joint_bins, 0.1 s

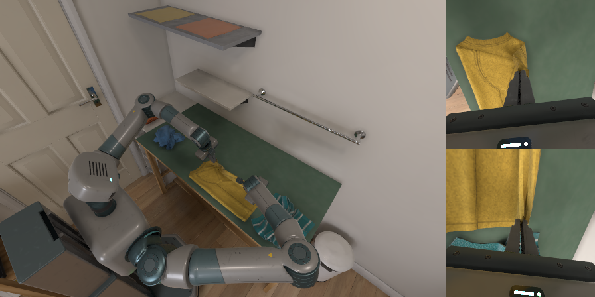R joints 115 53 -122 121 -110 63 -17, 629 -297 44, 45 0 -89, 89 0 45, 4. L joints 109 19 -99 110 -94 81 0, 598 18 114, 33 0 -95, 95 0 33, 2. Torso joints 536. Base. Camera 75 -496 995, 52 44 -73, 66 -75 2

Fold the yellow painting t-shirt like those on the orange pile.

128 130 126 133 119 128 134 13 127 128 126 138 121 128 138 0 128 128 128 128
